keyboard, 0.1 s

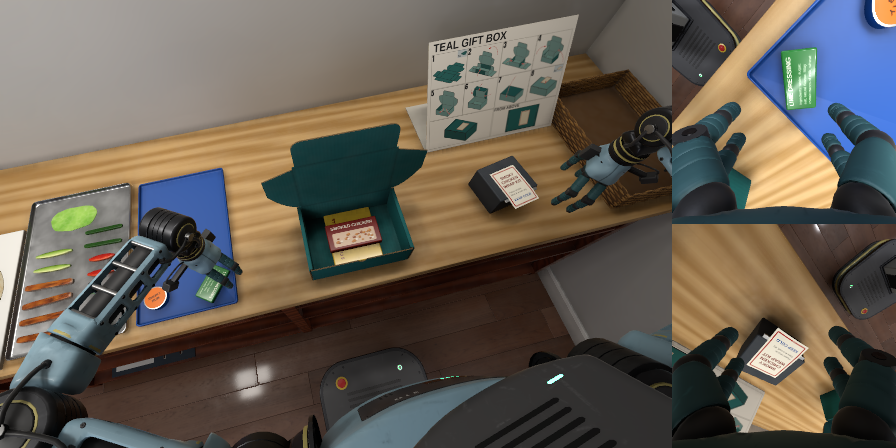R 533 659 397, -13 99 6, -46 -1 -89, 90, tips 18 -53 131, 19 52 131, -19 53 131, -19 -53 131. L -297 723 225, 1 100 0, -88 0 47, 86, tips 19 52 131, 19 -51 131, -19 -51 132, -19 51 132. Base. Camera 1681, -2 91 42, 100 2 0

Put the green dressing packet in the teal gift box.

L> a8 s2 q1 x1
